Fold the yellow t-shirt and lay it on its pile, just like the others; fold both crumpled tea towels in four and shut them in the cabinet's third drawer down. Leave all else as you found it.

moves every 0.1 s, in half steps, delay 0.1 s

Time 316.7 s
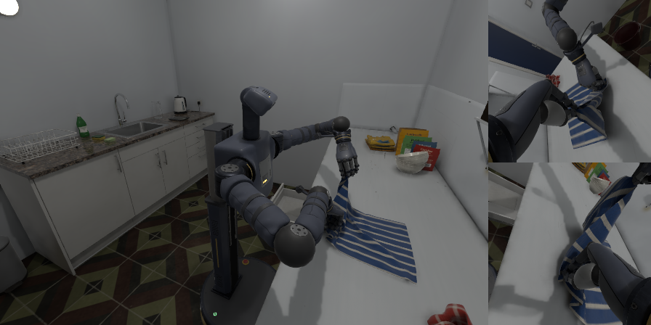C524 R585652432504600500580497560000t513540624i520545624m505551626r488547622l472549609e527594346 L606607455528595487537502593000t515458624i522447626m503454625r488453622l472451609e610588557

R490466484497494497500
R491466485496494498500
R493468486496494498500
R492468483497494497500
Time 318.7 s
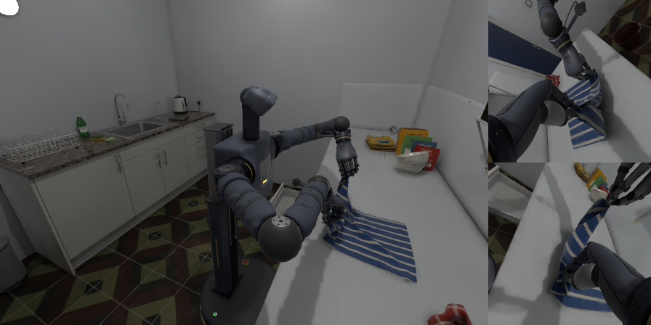C524 R581639425508600496575497566000t513540624i520545624m505551626r488547622l472549609e518586342 L606607455528595487537502593000t515458624i522447626m503454625r488453622l472451609e610588557

R493466486495492496500 L495492506
R490460484495490496500e475472493 L493490506
R490458484495490496500 L493490506500502500500
R492458483496490494500 L495490506
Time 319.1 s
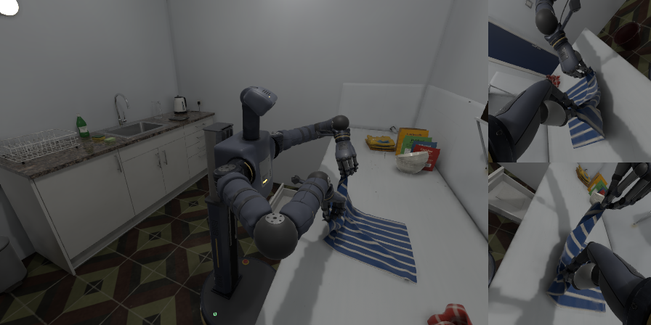C524 R580633422511599494571496570000t513540624i520545624m505551626r488547622l472549609e513581340 L605606456528595486537502593000t515458624i522447626m503454625r488453622l472451609e609587558

R494460484496490494500 L495490506
R493460486495490496500 L496490505
R493458486495490496500 L496490505
R493458486495490496500 L495490506500502500500
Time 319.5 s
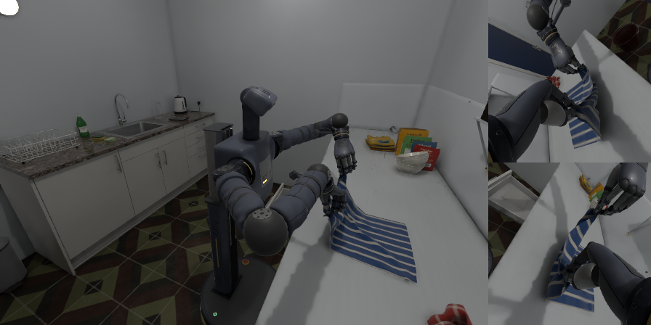C524 R579625419515599492566496575000t513540624i520545624m505551626r488547622l472549609e510579339 L604604457528595486538502592000t515458624i522447626m503454625r488453622l472451609e609587558

R493458486495490496500 L493490506
R495458487495492496500 L494490504
R495458487494492495500 L496490505
R496458489494490495500e487480501 L495490506
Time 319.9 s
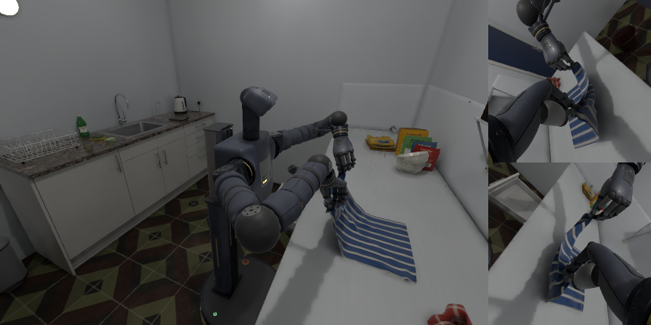C524 R578615416519598490560496580000t513540624i520545624m505551626r488547622l472549609e506576339 L603602458528595486539502592000t515458624i522447626m503454625r488453622l472451609e609586559

R496456489495490496500 L493490506502502501500
R496456489495490496500 L493490506
R496456489496490494500 L494490504
R498458490496490494500 L496492505
